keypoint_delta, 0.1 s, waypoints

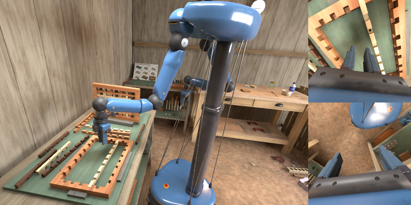R 313 530 1295, 0 100 0, -62 0 -78, 94. L -255 541 703, 0 100 -1, 75 0 -66, 24. Base. Camera 1472, 2 38 92, 100 -6 0

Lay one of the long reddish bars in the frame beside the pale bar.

R501500500498501500498500500 L485498543491500494506500508 B500499500
